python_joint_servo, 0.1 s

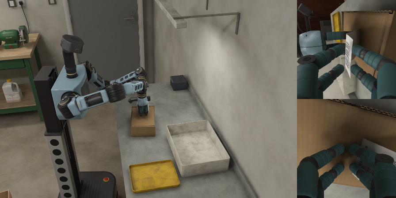R joints 110 3 -117 83 -66 67 146, 463 37 94, 2 2 -100, -24 97 1, 5, tips 19 -11 131, 19 11 131, -19 13 132, -19 -12 131. L joints 18 27 1 103 -84 94 120, 456 142 152, 3 -93 -37, 0 37 -93, 10, tips 19 15 131, 19 -11 130, -19 -11 131, -19 14 130. Torso joints 701. Base. Camera 522 -1576 1222, -1 85 -53, 100 0 -2
right.servo_j([1.926, 0.061, -2.046, 1.440, -1.147, 1.176, 2.543])
right.gripper.move(0.005)
right.move_thumb(0.019, -0.011, 0.131)
right.move_index(0.019, 0.011, 0.131)
right.move_middle(-0.019, 0.013, 0.132)
right.move_ring(-0.019, -0.012, 0.131)
left.servo_j([0.319, 0.466, 0.010, 1.791, -1.461, 1.649, 2.089])
left.gripper.move(0.010)
left.move_thumb(0.019, 0.015, 0.131)
left.move_index(0.019, -0.011, 0.130)
left.move_middle(-0.019, -0.011, 0.131)
left.move_ring(-0.019, 0.014, 0.130)
torso.move(0.701)
base.move(0.000, 0.000, 0.000)

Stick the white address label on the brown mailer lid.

right.servo_j([1.927, 0.058, -2.039, 1.417, -1.117, 1.220, 2.535])
right.gripper.move(0.011)
right.move_thumb(0.019, -0.014, 0.131)
right.move_index(0.019, 0.014, 0.131)
right.move_middle(-0.019, 0.010, 0.131)
right.move_ring(-0.019, -0.016, 0.133)
left.servo_j([0.322, 0.466, 0.010, 1.793, -1.460, 1.650, 2.095])
left.move_thumb(0.019, 0.016, 0.131)
left.move_index(0.019, -0.010, 0.130)
left.move_middle(-0.019, -0.011, 0.130)
torso.move(0.700)
